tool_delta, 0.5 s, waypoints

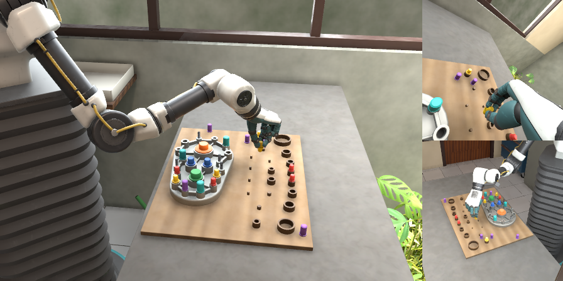R 142 595 1015, 5 100 3, 76 -5 64, 3, tips 16 38 124, 23 57 125, 6 56 126, -10 40 59, -21 40 54. Base. Camera 687, 0 50 86, 100 0 0

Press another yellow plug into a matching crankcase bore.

R559433494501501500497t501517494i499492497m500492496r499502497l500502496 B500500500
